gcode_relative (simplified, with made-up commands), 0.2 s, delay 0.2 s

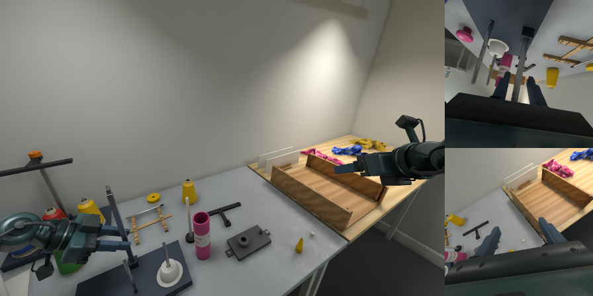R 485 -401 316, 79 0 -61, -1 -100 0, 80. L 469 230 137, 32 -74 -60, 92 40 -1, 36. Base. Head -5 24. Camera 121 -8 558, 91 -8 -41, -9 -100 0

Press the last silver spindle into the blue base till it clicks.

T2 G91 G1 X-5.3 Y16.2 Z12.9 A0.7 B-0.6 C-0.7 S20.5
